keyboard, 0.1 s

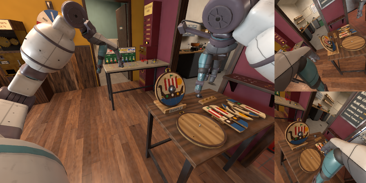R 265 170 382, 0 100 -1, 68 0 73, 119, tips 21 -14 152, 30 130 154, 6 130 155. L -142 158 559, 0 100 0, -68 0 -73, 119, tips 21 14 152, 30 -130 154, 6 -130 154. Base. Head 43 29. Camera 1402, 0 48 88, 100 0 0

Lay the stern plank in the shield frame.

B 10 -17 2.3
